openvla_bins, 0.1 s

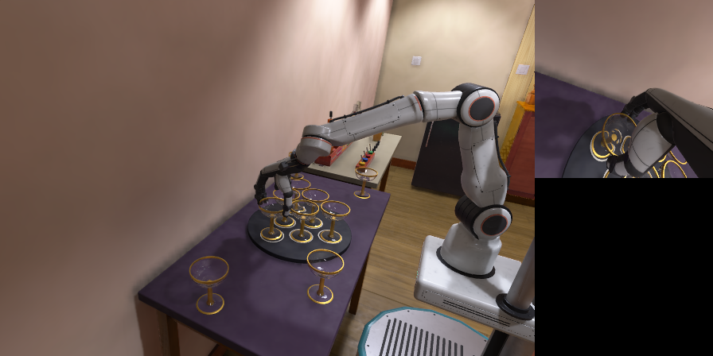R 22 91 1086, -4 91 41, -67 -33 66, 90, tips 21 12 176, 34 123 178, 9 122 178, -14 61 80, -31 60 72. Base. Camera 674, 5 -91 -42

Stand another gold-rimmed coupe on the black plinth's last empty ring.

128 130 129 128 128 128 140 128 128 128 128 128 128 128 128 128 128 128 128 128 128 128 128 128 128
